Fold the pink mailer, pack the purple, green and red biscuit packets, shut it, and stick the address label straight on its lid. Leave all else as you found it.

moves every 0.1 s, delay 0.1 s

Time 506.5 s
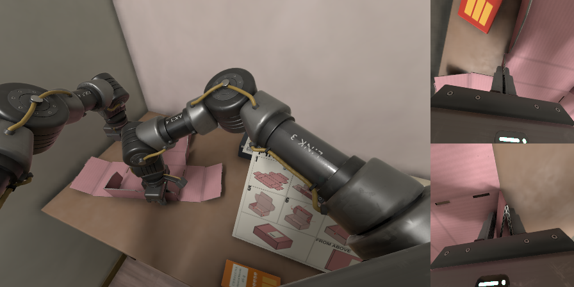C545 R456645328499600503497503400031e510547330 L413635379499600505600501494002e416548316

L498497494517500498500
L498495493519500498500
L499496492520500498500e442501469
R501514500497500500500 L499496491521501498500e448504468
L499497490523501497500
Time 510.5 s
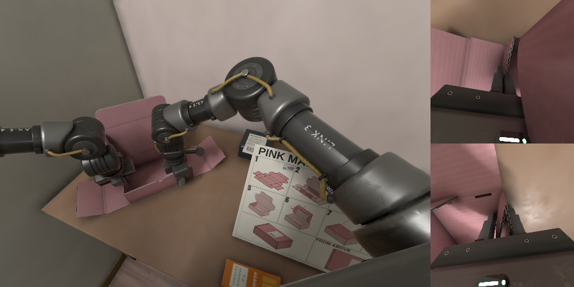C545 R468645347498600501550502413030e521545336 L416641345483593533588500547002e380547300

L500507500
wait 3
L500509500
hold
R503514502499500498506 L500510500
R502509504 L500511500
R500502507 L500512500
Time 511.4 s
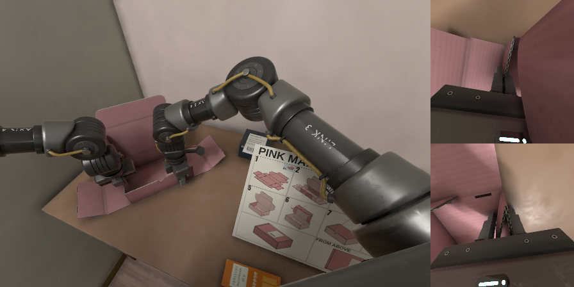C545 R468645347498600501550502414031e521545337 L416641345483593533588500547002e380547300

R499486508498501499500 L500513500
R499466506
R502448506500497500500
R506440509500491499464
R517452518501479499500e518456498
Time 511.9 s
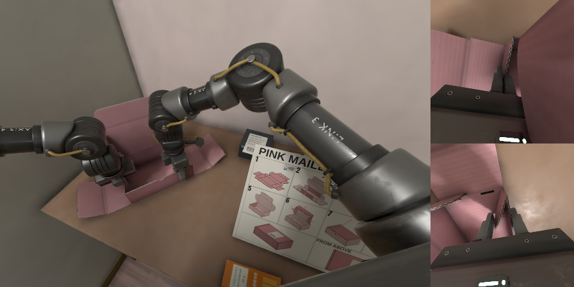C545 R468633348499600500551501414036e523537336 L416641345483593533588500547002e380547299

R531474530503464499500e526466502
R542493538504453500500e533476506
R545500541505449500500e537487509
R544504543505448500500e540497511
R543508546505449499500e542512514
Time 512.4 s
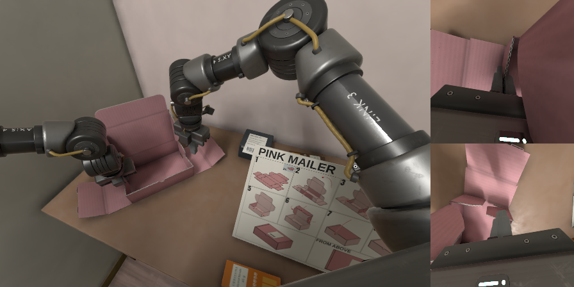C545 R484620362498600505591504459000e536521337 L416641345482593533588500547002e380547300

R539513549505454499500e538524515
R534519551504460499500e528529512
R527520547503468500500e517529509
R522518541503474500500e509528507
R514513528502482500500e505519504
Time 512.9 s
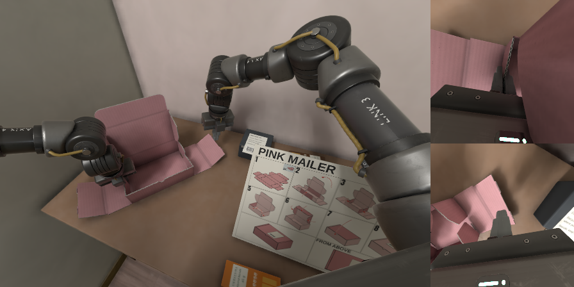C545 R502626385492599509595504532000e552531343 L416641344482593533588500547002e380547299

R506507514e501510502
R500502505
hold
hold
hold
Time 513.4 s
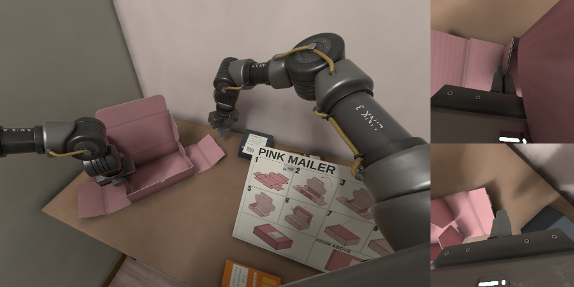C545 R507629392491599510588504547000e553537344 L416641345482593533588500547002e380547300

R498505502
R496523507500498500500
R495541511500497500500e485535501
R496542510e487537501
R496529505500499500500
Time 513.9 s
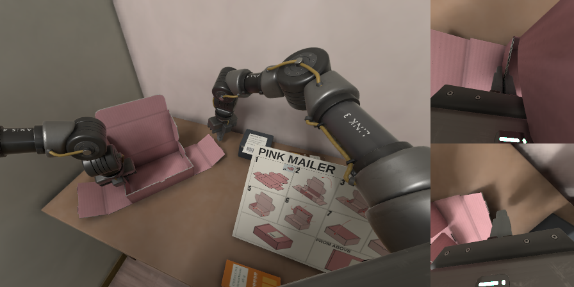C545 R505641395490599509587504549000e549547344 L416641344482593533588500547002e380547299

R491514498498500502500
R483506492495500505500
R476502488491499510500
R473500486489499514500
R474498486488499516500
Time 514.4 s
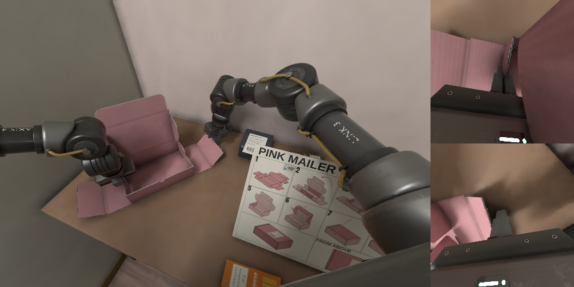C545 R497644391478598499585519549000e548552345 L416641345482593533588500547002e380547300

R476492488488500517500
R480483491490500514500
R484475493492500511516
R486472494494500511500
R485474493495501513538
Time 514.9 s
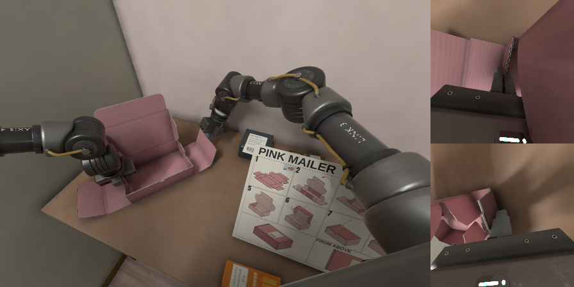C545 R489636386458590486578544544005e551553345 L416641344483593533588499547002e380547299

R482480492496503515500
R480486490498504516531
R478493489500506516500
R475498488502508514505
R470502485506510511500
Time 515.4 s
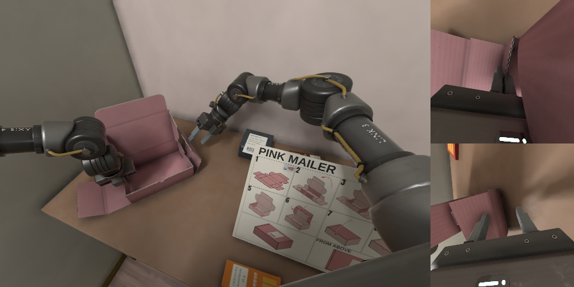C545 R479627380434574488566565537057e569558345 L416641345483593533588500547002e380547300

R466504482510511507495
R464505481515511500500
R467505484520512493504
R470505487524510487500
R475507490526508483500
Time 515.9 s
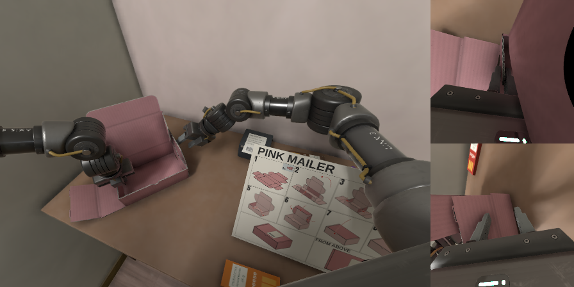C545 R467625374433572518572558539053e573563345 L414641344480593532587502549012e379547300

R482515494525505480497
R487525496522502478486
R493533500516500479500
R500531506511500481472
R508535510507500481500
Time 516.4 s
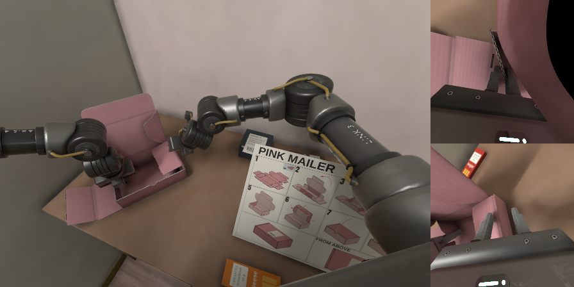C545 R462625373454573550586522547035e556556347 L415642345481593532587501549013e380548301

R513539513505500481482
R515540516503501482500e472504494 L505509506
R498506506498500501510e502501501 L498505507499500500500 B500500500
hold
hold
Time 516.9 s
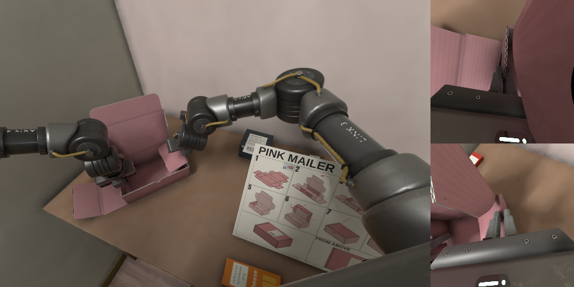C545 R462624374458572556587514548019e551554345 L415641344480593532587502549004e381547300

hold
hold
hold
hold
R500506501503500489521 L501507500499501500500
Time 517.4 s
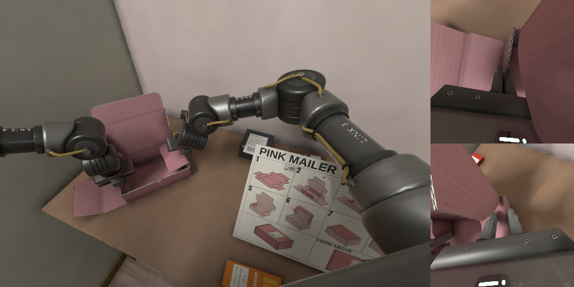C545 R462625374459573555587513547024e550554344 L415642344481593532587501549002e380547299

R500506501506501481500 L500509499498502499500
R499505500506501483500 L498511498
L497512497497502499500
L497514497496501499500
L497516497495501498500
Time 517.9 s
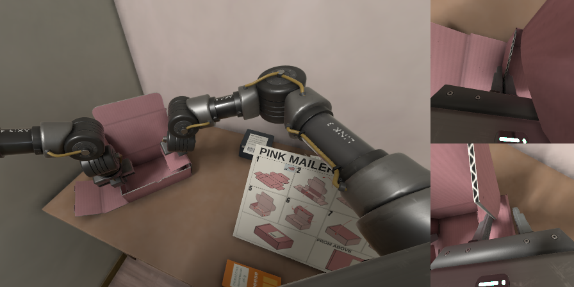C545 R462625374473575561588494547046e538551343 L415642344482593532588500547002e380548299

hold
hold
hold
hold
R500504503495499505510
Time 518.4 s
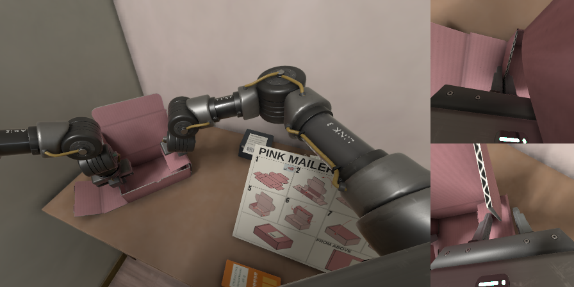C545 R462625374473575561588494547046e537551342 L414642344484594530589500546002e378548298

R500505502492499511500
R501505503491500512500
R500506503492500509500
R498507502493499509500
R498509502494499509489
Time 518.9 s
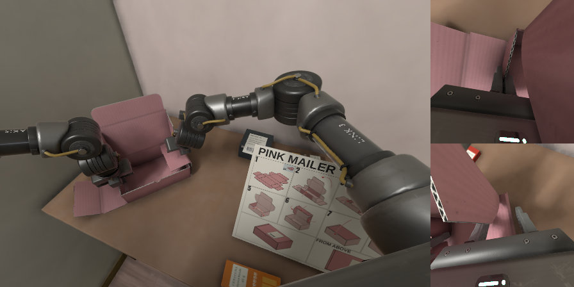C545 R462626374461576552587513547056e547554345 L414642344484594530589500547002e378548298

R498512501
R498514502499500500476
R499516502502500494500
R500518504504500491482
R501517504505500489500
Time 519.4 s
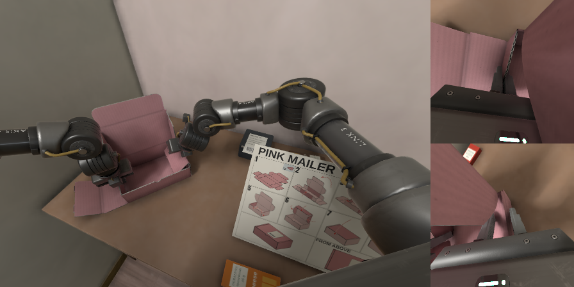C545 R462630374458575550587517547028e552559345 L414642344484594529589500546002e378548298

R503516504504500488490
R505516506504500489490
R506516507503500490490
R506516507501500492490
R506515507500500494490
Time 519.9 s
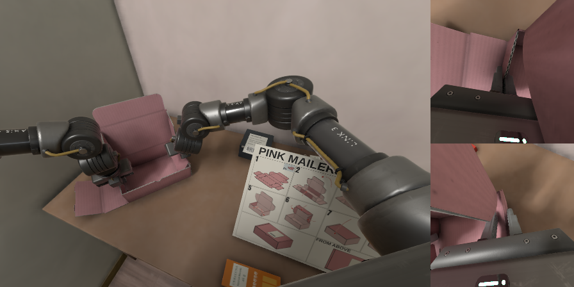C545 R463631375467576557588503547022e544557345 L414642344485594529589500546002e378548299

hold
hold
hold
R502510504497500500521 L499511499
R498504502495499503500 L500509499498499501500
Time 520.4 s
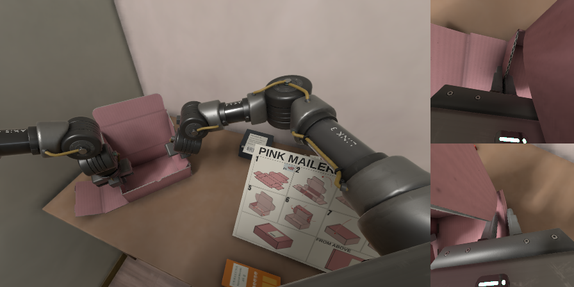C545 R463631375467576557588502548021e544557344 L414642344485594529589500546002e378548299

R497501501493499507500 L500506499495499499500
R496495501494500510500 L499503499492499497500
R498496500496500507500e513498502 L498502499492500496500
R499499501498500502495e505497502 L499502499493500497500
R500503501500500499500
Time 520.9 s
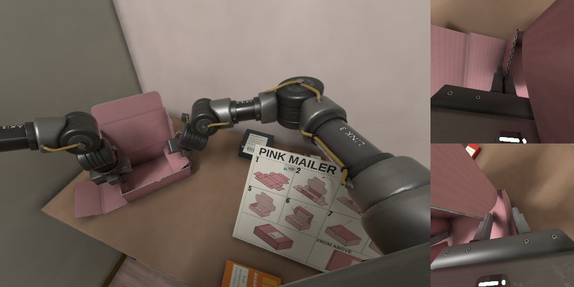C545 R462630374458576549586517548043e551557344 L414641343488597522589500546002e378547297

R501508501501500498488 L499505498499499500500
R502510502502500497500 L499507498501499501500
R501510502502500495490 L500507498502500502500
R502509503503500493500 L499507498501500502500
R502509502504500492490 L500506498500500501500
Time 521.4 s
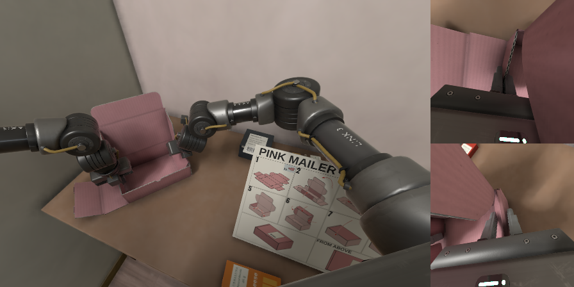C545 R462632375461577552587511548022e549558344 L414642343486596525588500547002e378547297

R504508504504500492487 L499506499500500501500
R504506504504500493493 L500506499
R503505504502500495495 L500506499500500501500
hold
L499507500501500502500
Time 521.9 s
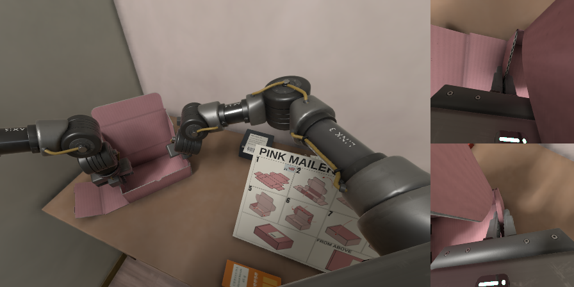C545 R464634376469577556587500549008e544557343 L415642343486595526589500547002e378548298

L499508500502500502500
L499509500
L499510500
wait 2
R500508503500500499500
R499511503500499499500
R499514503
R500518503499500499504 L499510501
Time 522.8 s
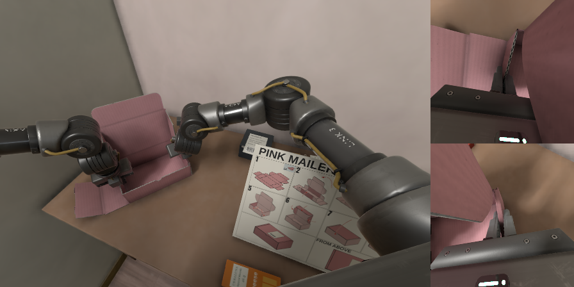C545 R463634376468577556587500550008e543557344 L414642343485595527588500547002e378548299

R500521503499500499500
R500524503
R500524503
R500522503
R500523503
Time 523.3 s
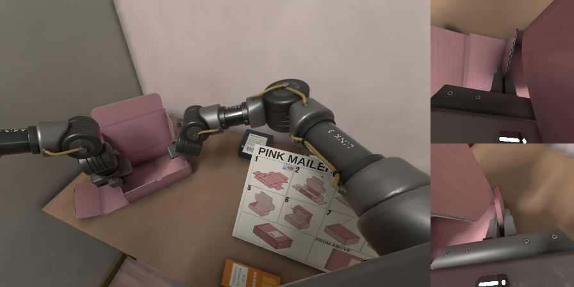C545 R463636377468576556587500550009e543559344 L414642343485595527589500547002e378548299

R500524503
R500525503
R500525503
R499525503
R499525504
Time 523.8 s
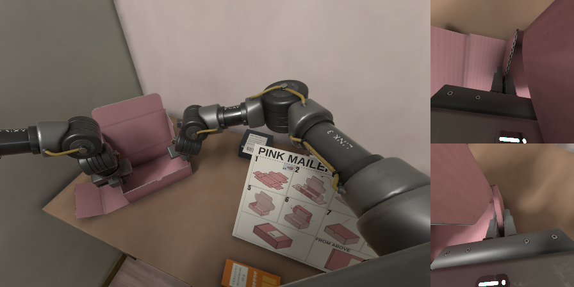C545 R463637377469578554587500550009e543560344 L414642343485595527589500546002e378548299

R499525504503500501504
R499504504499500500500 L499503504499500500500
hold
hold
R499503501
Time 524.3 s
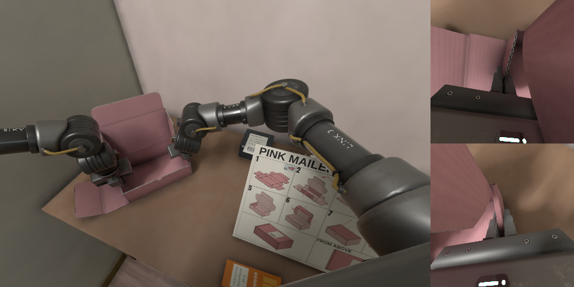C545 R464637376470580552587500550009e543558342 L415642343486595527589500546002e378547297

L500504499
R499504501504500501510
R499507502507500501506 L500506500
R500510503510500501500 L500508500
R500512503
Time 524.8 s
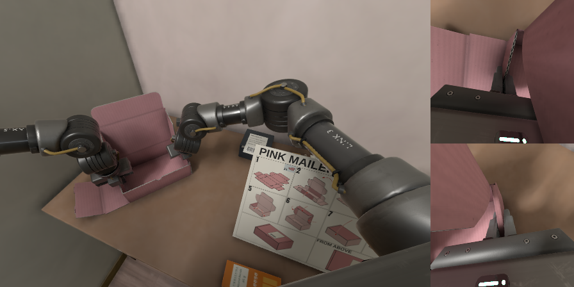C545 R463637376470579553586499550009e542559343 L414642343486595527589500546002e378548298

R500514503
R499516503
R499517503
R499518503
R499519503
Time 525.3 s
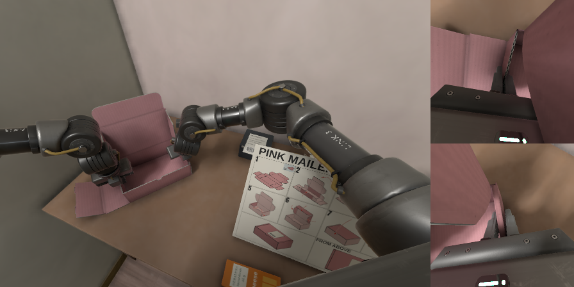C545 R463638377471579554586497550015e542560343 L414642344486595527589500546002e378548298

R499519503
R499519503
hold
hold
R498518504
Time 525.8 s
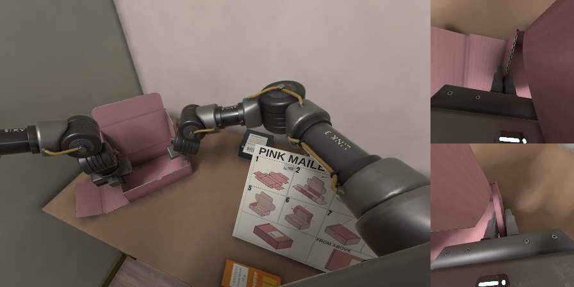C545 R464638377472580553587497550015e541560343 L414642344486595527589500546002e378548298

R498518504
hold
hold
hold
hold
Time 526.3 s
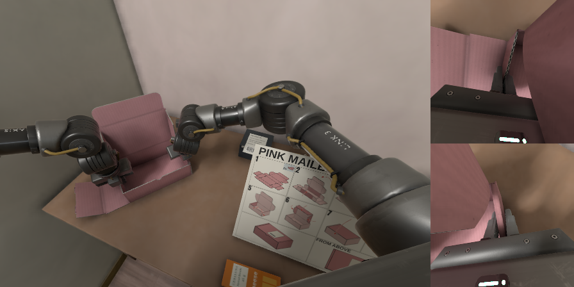C545 R464638377472580553587497550015e541560343 L414642344486595527589500546002e378548298

hold
hold
hold
R498516504 L500507501500499500534
R498507504507500505500 L500506501
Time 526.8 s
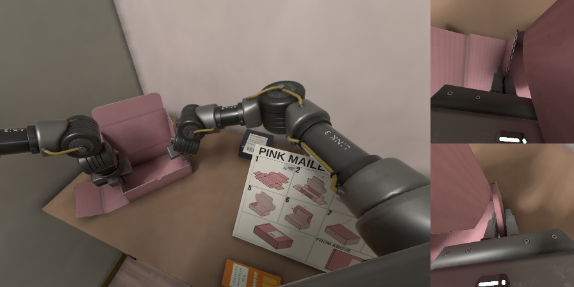C545 R464638377472580553587497550015e541560343 L414642344486595527589500546002e378548298

R497498503507500507485 L500505502
R497496504 L500501502
L500497501
L501495498
L501492497
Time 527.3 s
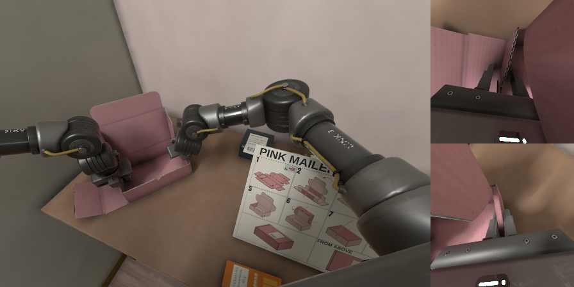C545 R463636376468577555587500550009e543559343 L414643343486595527589500546036e378548297

L504483493
R501503502 L508470490
R508503505503503502500 L515458491500503500500e510459502
R518503509503505501500 L519454495499505500500e513454502
R528503513502507501500 L510462500497507498500e502465494
